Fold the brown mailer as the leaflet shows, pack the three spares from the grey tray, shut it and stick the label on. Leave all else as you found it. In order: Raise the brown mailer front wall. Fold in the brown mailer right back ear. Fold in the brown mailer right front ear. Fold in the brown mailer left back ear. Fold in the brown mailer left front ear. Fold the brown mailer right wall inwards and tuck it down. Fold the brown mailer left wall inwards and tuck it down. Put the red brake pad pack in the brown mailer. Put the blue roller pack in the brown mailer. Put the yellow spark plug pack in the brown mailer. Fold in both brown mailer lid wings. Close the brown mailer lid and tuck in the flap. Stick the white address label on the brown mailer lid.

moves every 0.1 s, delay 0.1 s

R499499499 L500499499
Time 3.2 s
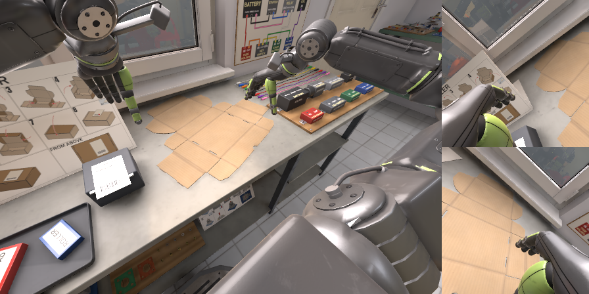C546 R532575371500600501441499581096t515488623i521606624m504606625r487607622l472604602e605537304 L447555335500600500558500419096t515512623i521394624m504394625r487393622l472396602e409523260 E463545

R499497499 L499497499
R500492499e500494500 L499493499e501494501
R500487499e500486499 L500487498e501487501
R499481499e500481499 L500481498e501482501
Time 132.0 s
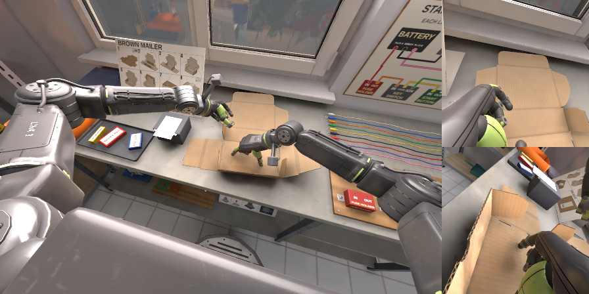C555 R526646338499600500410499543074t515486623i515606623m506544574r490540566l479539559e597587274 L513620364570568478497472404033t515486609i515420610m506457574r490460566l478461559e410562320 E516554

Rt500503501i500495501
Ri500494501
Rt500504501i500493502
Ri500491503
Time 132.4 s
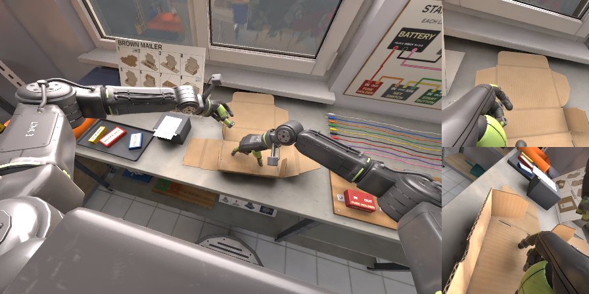C555 R525646338499600501410499543074t515486622i515606623m506544574r490540566l479539559e597587274 L513620364570568478497472404033t515486609i515420610m506457574r490460566l478461559e410562320 E516554

Ri500489503
Rt500505502i500488504
Ri500487504
Rt500506502i500487503
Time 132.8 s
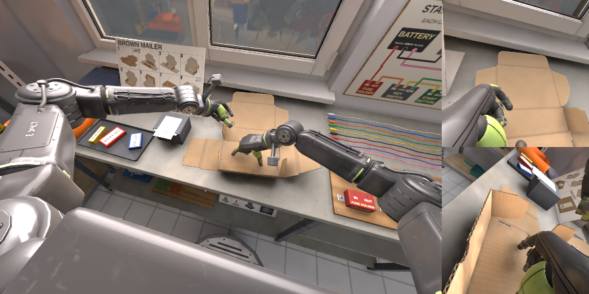C555 R525646338498600501410498543073t515486622i515604624m506544574r490540566l479539559e597587274 L513620364570568478497472404033t515486609i515420610m506457574r490460566l478461559e410562320 E516554

hold
Rt500507502
hold
Rt501507502
Rt501507502i501489503
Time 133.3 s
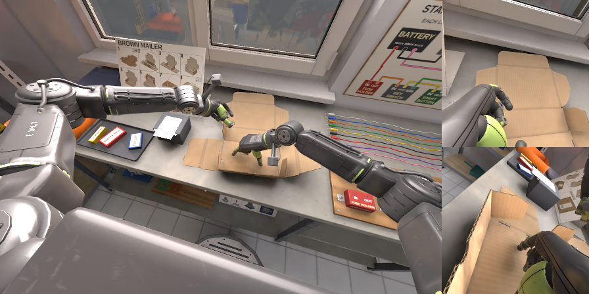C555 R525646338498600501410498543071t515487623i515602624m506544574r490540566l479539559e597588273 L513620364570568478497472404033t515486609i515420610m506457574r490460566l478461559e410562320 E516554

Rt501507502
Rt501507502
hold
Ri501489502
Ri501490502
Rt501506501
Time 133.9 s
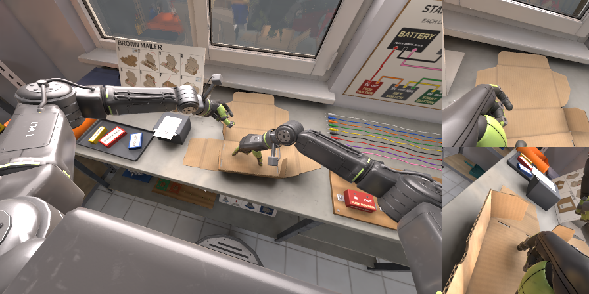C555 R525646338498600501410498543071t515487623i515602625m506544574r490540566l479539559e597588274 L513620364570568478497472404033t515486609i515420610m506457574r490460566l478461559e410562320 E516554

hold
Rt500505500i501490502
hold
hold
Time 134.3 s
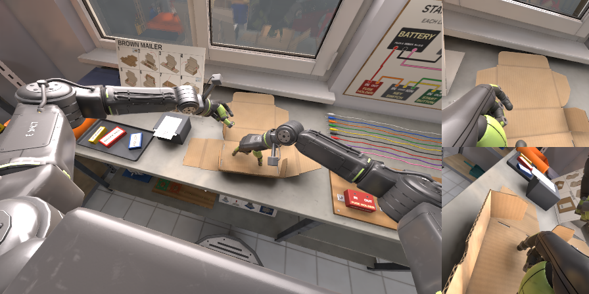C555 R525646338498600501410498543069t515489623i515602625m506544574r490540566l479539559e597588273 L513620364570568478497472404033t515486609i515420610m506457574r490460566l478461559e410562320 E516554

Rt500504501
Rt500503501
hold
hold
Rt501503501
hold
hold
Ri502490502
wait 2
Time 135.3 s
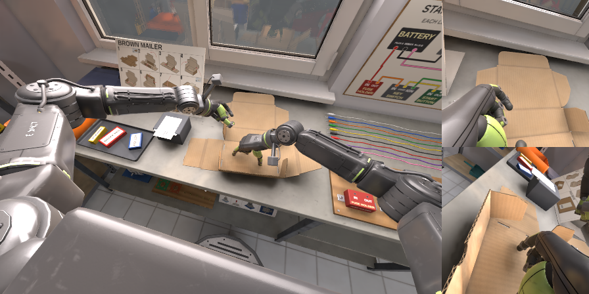C555 R525646338498600501410498543068t516490623i516601625m506544574r490540566l479539559e597587273 L513620364570568478497472404033t515486609i515420610m506457574r490460566l478461559e410562320 E516554

R503506496499500498500
hold
Ri501490502
Rt500502500
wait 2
Ri500490502
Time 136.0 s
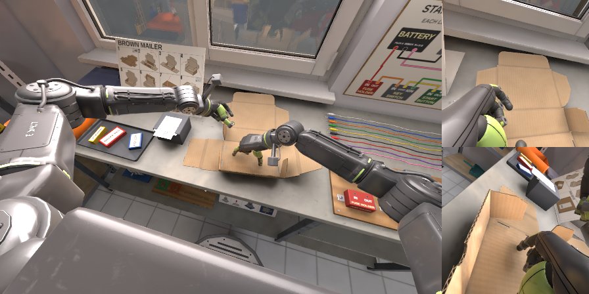C555 R525646338498600501410498543068t516490623i516601625m506544574r490540566l479539559e597587273 L513620364570568478497472404033t515486609i515420610m506457574r490460566l478461559e410562320 E516554

hold
Rt499503500
hold
Rt500503501
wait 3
Rt500502500
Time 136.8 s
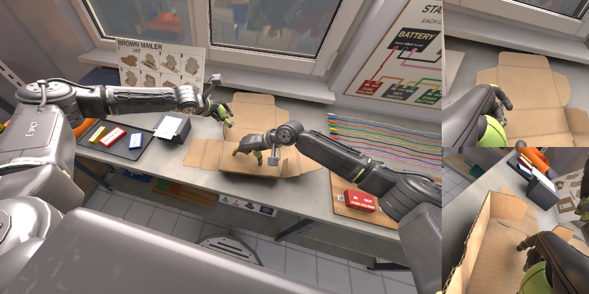C555 R525646338498600501410498543067t515490623i515600625m506544574r490540566l479539559e597587273 L513620364570568478497472404033t515486609i515420610m506457574r490460566l478461559e410562320 E516554

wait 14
Rt501502500
hold
hold
hold
hold
hold
Lt500501500i500499500
Lt500506505i500491503m499498508r500500503l501500501
Lt501521510i501475504m498482529r499496521l501502509
Lt501535506i504462499m497446540r497468545l498490534
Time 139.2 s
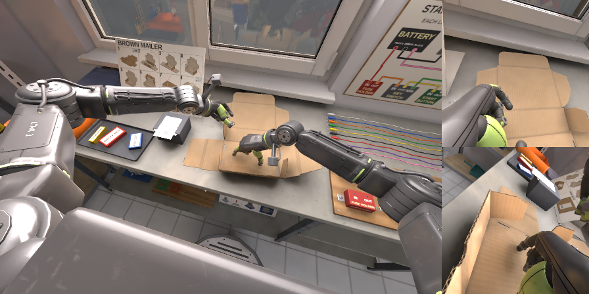C555 R525646338498600501410498543067t516490622i515600625m506544574r490540566l479539559e598587273 L513620364570568478497472404036t515488611i515417611m506457576r490460566l478461559e410562320 E516554

Lt499542492i506464494m498424527r494428541l493452544
Lt497530488m500430504r499421519l489417517
Lt499515489i502488495l489426491
Lt500504495l496460478
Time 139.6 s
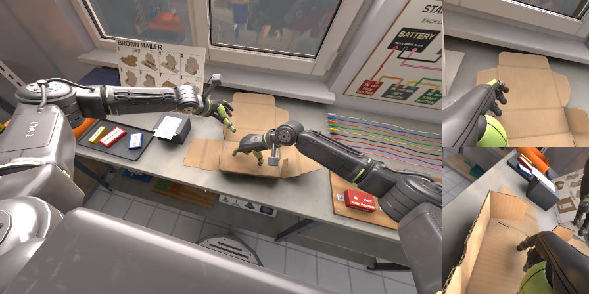C555 R525646338498600501410498543067t516490622i515600625m506544574r490540566l479539559e597587273 L513620364570568478497472404096t515532611i521375609m504385614r485397616l472416607e410562320 E516554

Li500497499m500496498r501488493l501489488
Ll502496495
Rt500502500
L500505499t500496505i500505505m500505505r500503504l501501502
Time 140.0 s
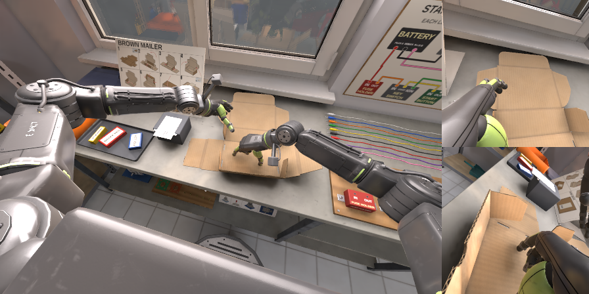C555 R525646338498600501410498543067t516490622i515600625m506544574r490540566l479539559e597587273 L513620364570568478497472404096t515536606i521370607m504370608r488371605l470378587e410562320 E516554

R502507497 L499519497
R502508497 L498529495500499500500t500496504i500505504m500505504
L498528495t500497501m500502500r500502502
L498520496t500500499m500501501
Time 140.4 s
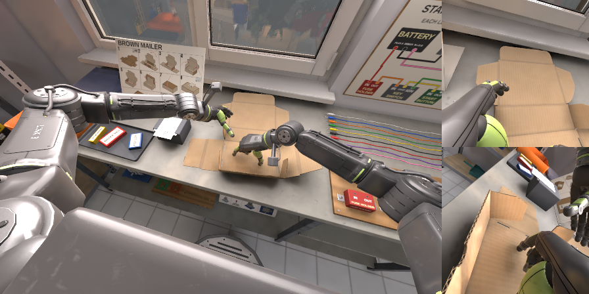C555 R525646338498600501410497543067t516490622i515600625m506544574r490540566l479539559e597588273 L512628363570568478497472404096t515532611i521375611m504374613r488374609l470379589e410567320 E516554

L499510494t500499499i500502501m500501500
L499502492t500495503i500504503m500503502
L499499491t500492505i500506503r500502501
L499496491499500501500t500497502i500502501r500502501
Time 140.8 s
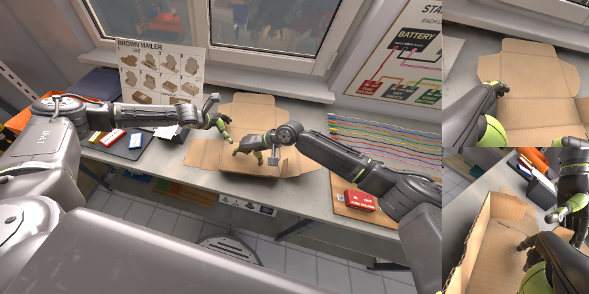C555 R525646338498600501410497543067t516490622i515600625m506544574r490540566l479539559e597588273 L512633360571568479498472404096t515530611i521377613m504376613r488373609l470379589e410571318 E516554

Rt501502501 L499492490498500501500t500505498i500496498m499499500r500501500l500501501
Ri501492502 L499489489497500500500t500505497m499499499l501500500e496491500
R503508497 L500487488496500500500i500497498
L499488486497500500500t500501500m498501500l500499499
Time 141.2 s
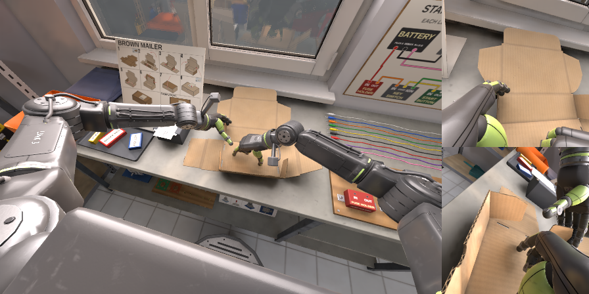C555 R525646338498600501410497543067t516490622i515599625m506544574r490540566l479539559e597588273 L511630357570568477498470405096t515530612i521377613m505374613r487374609l471380589e408569318 E516554

L498490485497500500500m498502501
L498491484m497503501r501502501
L498493483
Ri500492502 L499496482m497504502r501503502
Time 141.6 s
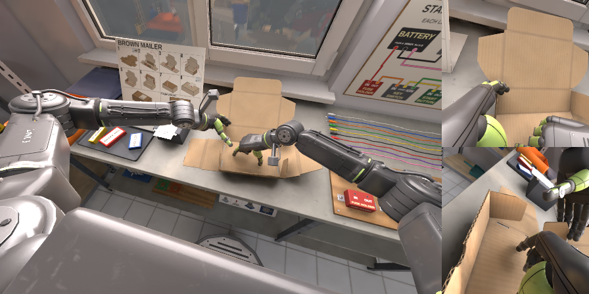C555 R525646338498600501410497543066t516490623i516599625m506544574r490540566l479539559e597587273 L510626351570567475498467406096t515531612i521376612m505373612r487373608l471379588e405566316 E516554

L498498481m497505502r501504502
L498500480500500500500r502505502
L498503480502499500500m496505502r502505503
Rt501501500i500493501 L498506480503499500500
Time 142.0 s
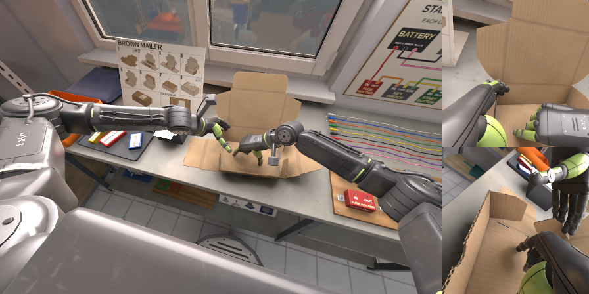C555 R525646338498600501410497543066t516490623i516599626m506544574r490540566l479539559e597587273 L509624344570567475498468405096t515531612i521376612m505375613r486373608l471379588e402567314 E516554

L498509480503500500500r502504503
Ri500494501 L498511481505501500500t500505495i500494495m495496496r503499498l499496495
L499514483509502500500m495494494r503498497e496514492
Rt502501500 L499515486513503499500t500504495m494493494r503498496e497516491
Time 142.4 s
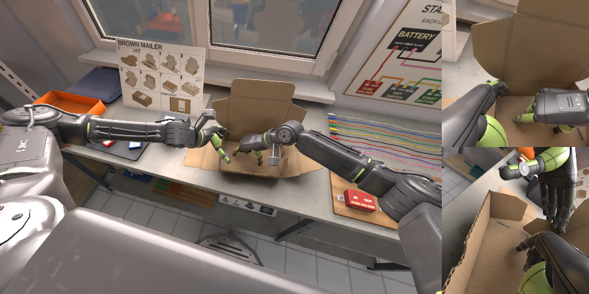C555 R525646338498600501410497543066t516490622i515599625m506544574r490540566l479539559e597588274 L508627336570569480497475403096t515532611i521375611m505376613r487373608l470378587e399572311 E516554

Ri500493501 L498514490515504499500m494495496r503500498
L497512493514503499500t500501499
Ri500492502 L498510496512501499500
L502508497510498499500m494500499r503503502
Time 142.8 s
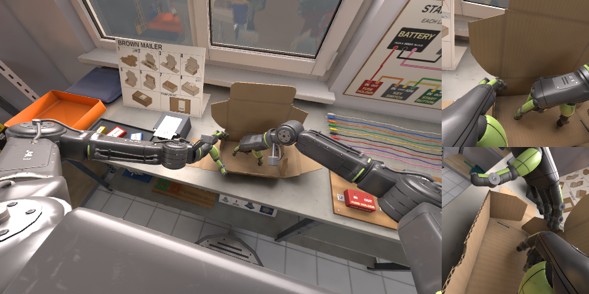C555 R525646338498600501410497543067t516490622i515600625m506544574r490540566l479539559e597588274 L507633332570571491491497400096t515536606i521370607m504368607r487367602l469375583e397579307 E516554

Rt503502501 L507506498506491500500m494500500r503504503
L509503499503486500500t500495505i500505505m498506506r502507507l501504505
L508501501501487500500m500506506r501507507
Ri500493501 L506500502500488500500i500505504m500506505
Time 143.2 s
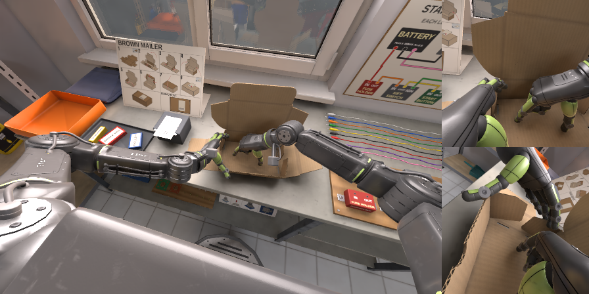C555 R525646338498600501410497543066t516490622i515599626m506544574r490540566l479539559e597588274 L509635332571571506502507400096t515536607i521371608m504369608r486368603l470376584e401587305 E516554

L506501503500488500500t500497501m499502500
Ri500494501 L507501503501489500500t500495503i500503502m498501500r501508506l501504504
L507501504501489500500m498501500e519512504
L507500504501489500500i500502501
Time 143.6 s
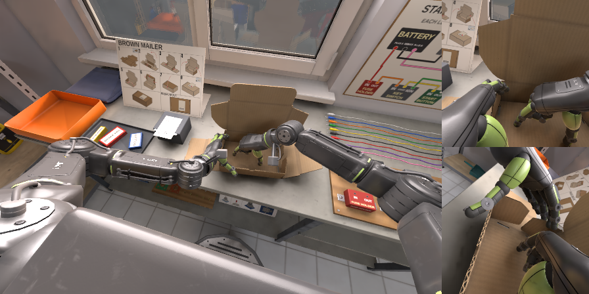C555 R525646338498600501410498543066t516491623i515599625m506544574r490540566l479539559e597588274 L511635334569570518517508402096t515533610i521376612m506374612r487372608l471380589e408593306 E516554

Ri500493502 L507500504500489500500t500496502i500502501m498501500r501507504l501502502
Rt502501500i500492502 L506500503500491500500t500497502i500502501m498500500
L503501501500495500500r501506504
L501501500m498499500r501503501l500501501
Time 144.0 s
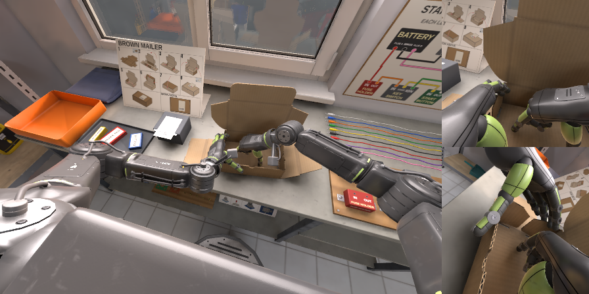C555 R525646338498600501410498543066t516491623i515599626m506544574r490540566l479539559e597588274 L514635336565570528531509405096t514529612i521379614m506377613r487375611l472383593e415598307 E516554

Ri500493501 Lt501498501
Ri500494501 Lm498499500r500504502
Lr500502501
Lt501500500
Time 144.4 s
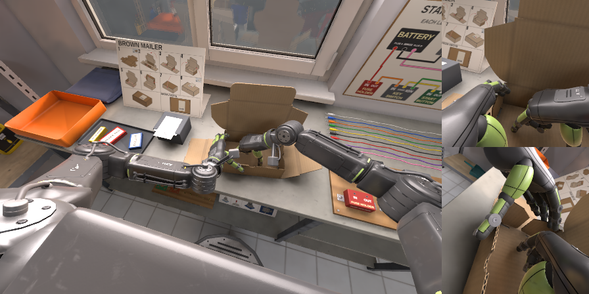C555 R525646338498600501410498543066t516491622i515600625m506544574r490540566l479539559e597588274 L514635336565570529532509406096t515528613i521380614m506377613r487375611l472384594e416598307 E516554

hold
Lt500501500
hold
Li500499500
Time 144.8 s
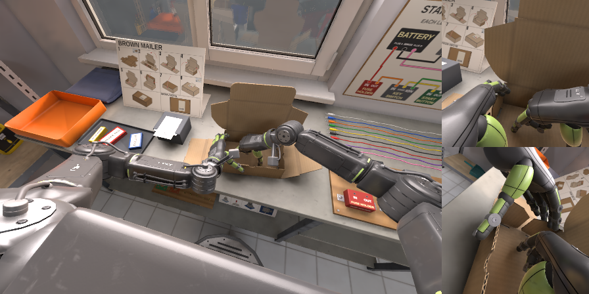C555 R525646338498600501410498543066t516491622i515600625m506544574r490540566l479539559e597588274 L514635336565570529532509406096t515528613i521380614m506377613r487375610l472384594e416598307 E516554

Ri500493501 Ll500501501
Li500501501m498500501r501502501
Lt501500500l500502502
Ri500492502 Lm498501501
hold
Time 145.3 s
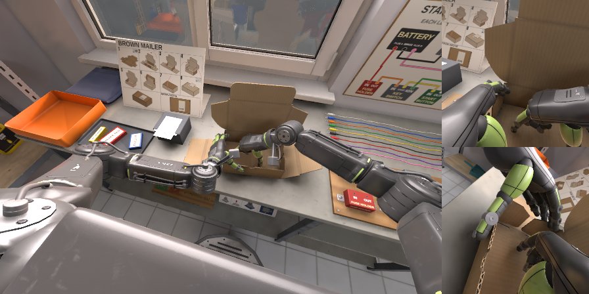C555 R525646338498600501410498543066t516491622i515600625m506544574r490540566l479539559e597588274 L514635336565570530532510406096t514529613i521380615m507376614r487375610l472386595e416598307 E516554

hold
R502508497i500492502e496510496
Re492521492
R501508497e489526490
Re487526489 Lm497501501
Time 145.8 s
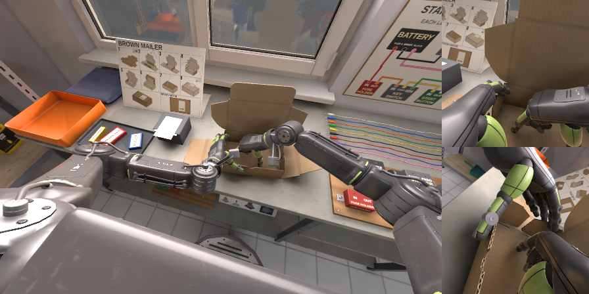C555 R525646338498600501410498543066t516491622i515599626m506544574r490540566l479539559e596592272 L514635336565570530532510406096t515529613i521380615m507377614r487375610l472387596e416599307 E516554

R501508496e485525489 L500501500499499500500
Ri501494501e483524489
R501508496498500498500i501495501e481524490
Re480523490
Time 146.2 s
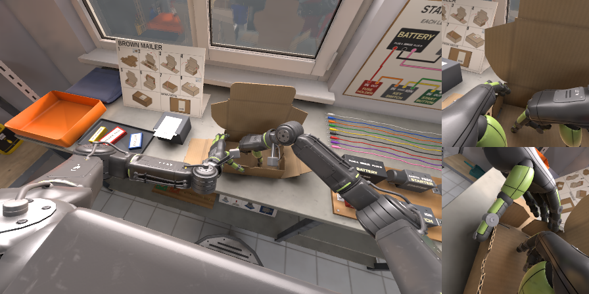C555 R525646338498600502410497543066t516490622i515598626m506544574r490540566l479539559e590602268 L514635336565570530533510406096t515529613i521380615m507377614r487375610l472387596e416599307 E516554

R501505496i502495501e481519492
R501493496e490508497
R501477497i502495501
R500459500t499498501i501501500
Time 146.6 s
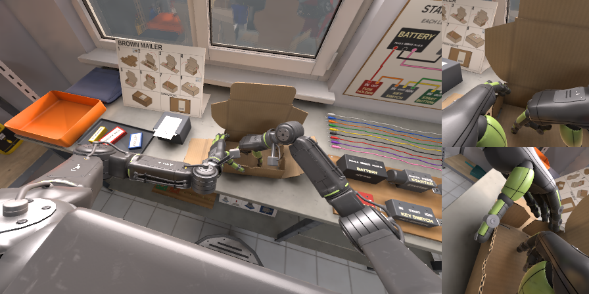C555 R526645337499600500410499543064t518491623i515596626m506544574r490540566l479539559e583609265 L514634336565570530533510406096t515529613i521380615m507377614r487375610l472387596e416599307 E516554

R502451499500500500500t497497500i499509498
R507451496501501500500t497497500i499510498
R516456493502502500500i499508498
R529468487504503501500
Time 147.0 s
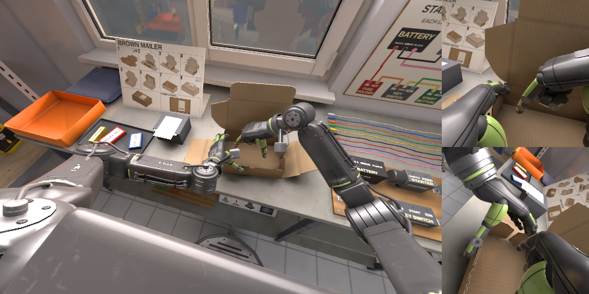C555 R527626337500600501410499544069t516489623i515602625m506544574r490540566l479539559e587603269 L514634336564570530533510406096t515529613i521380615m507377614r487375610l472387596e416599307 E516554

R540479482506505502500
R545487479507506502500
R546489479507505501500
R545490479507505501500
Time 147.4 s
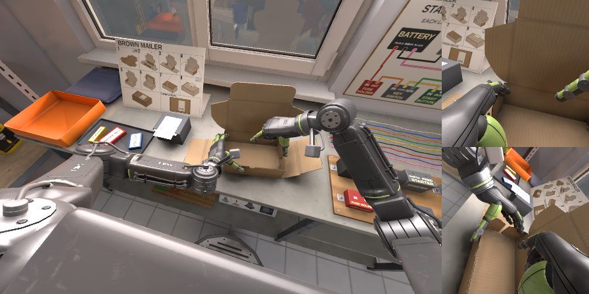C555 R543615330498599510413493550072t515488623i515606624m506544574r490540566l479539559e599602258 L514634336564570530533510406096t515529613i521380615m507377614r487375610l472387596e416599307 E516554

R545491479507506502500
R544492477508507502500
R541494475510508502500e521496444
R535499473512509502500e515497437
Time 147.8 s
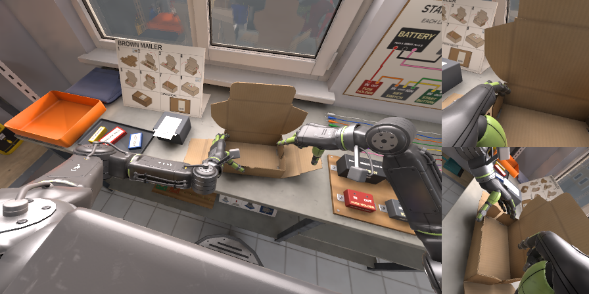C555 R562611321498598522418485556072t515488623i515606624m506544574r490540566l479539559e612600238 L514634336564570530533510406096t515529613i521380615m507377614r487375610l472387596e416599307 E516554

R527503472513510502500e509495433
R521505474513511502500e506490435
R517506475512510502500e502486439
R515507477512509502500e494488444
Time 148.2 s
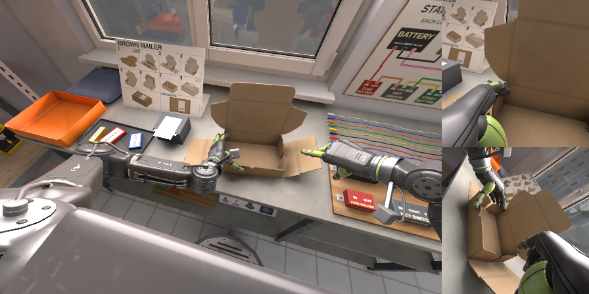C555 R575611310500591541428471563072t515488623i515606624m506544574r490540566l479539559e616597210 L514634336564570530533510406096t515529613i521380615m507377614r487375610l472387596e416599307 E516554

R515510478512509502500e481500447
R514515480512510502500e470510451
R514521482513511502500e465511455
R513524486513510502500e469506463
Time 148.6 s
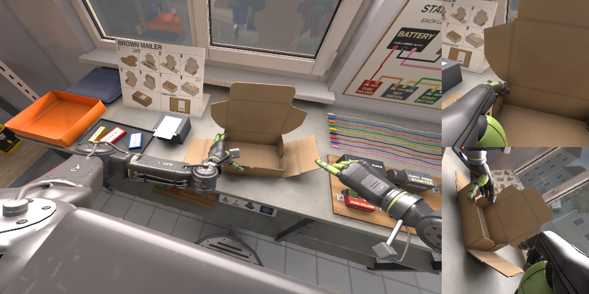C555 R581615301503582558438457565072t515488623i515606624m506544574r490540566l479539559e608596186 L514634336564570530533510406096t515529613i521380615m507377614r487375610l472387596e416599308 E516554

R513527489512510502500e473505473
R510522493509508501500e476508483
R504511497504504500500e486507493
Re496502498
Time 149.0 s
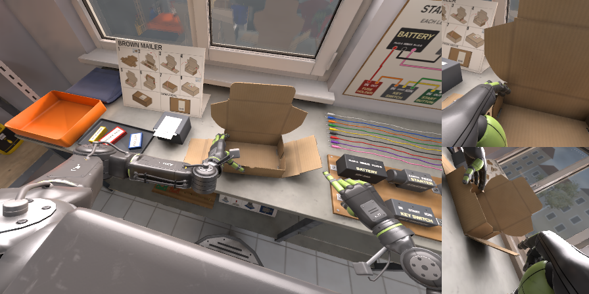C555 R588625297510570570449443565072t515488623i515606624m506544574r490540566l479539559e596600174 L514634336564570530533510406096t515529613i521380615m507377614r487375610l472387596e416599308 E516554

hold
hold
hold
Ri502500500m499500510
Ri505500501m499511532
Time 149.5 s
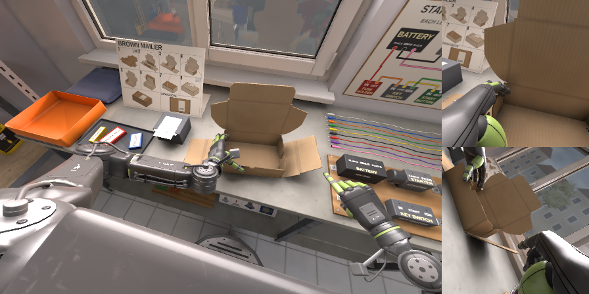C555 R588626296511570571449443565072t515488623i515606624m506543574r490540566l479539559e595600173 L514635336564570530533510406096t515529613i521380615m507377614r487375610l472387596e416599308 E516554

Ri507501500m499540547
Ri506500500m501553539
Ri504501500m501550519
Rm501529503
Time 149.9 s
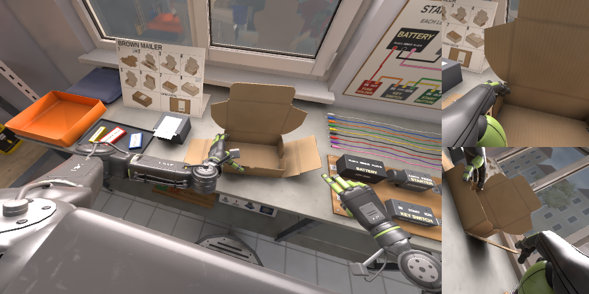C555 R588626296511570571449443565092t515488623i522603625m506586625r490540566l479539559e595600173 L514635336564570530533510406096t515529613i521380615m507377614r487375610l472387596e416599308 E516554

Rm500513499
Rm500505499
R500501501t500510501i500488501m500489500
R502505504t500511501i500488501
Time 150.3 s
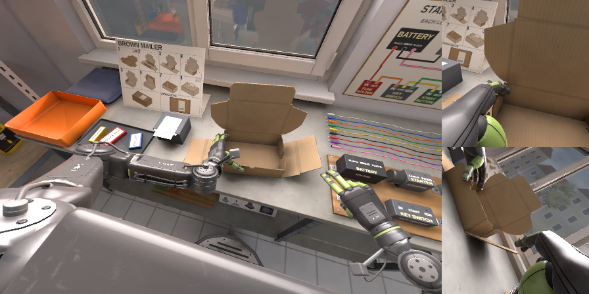C555 R588626296511570571449443565096t515488623i524606624m506606625r490540566l479539559e595600173 L514635336564570530533510406096t515529613i521380615m507377614r487375610l472387596e416599308 E516554

R502508506t500508501i500494500
R502508506501499500500t500503500i500500499m501500500
R503508506t500506501i500497501m500497500r500500499
R503508506t500502500i500498500m500499500r499500500
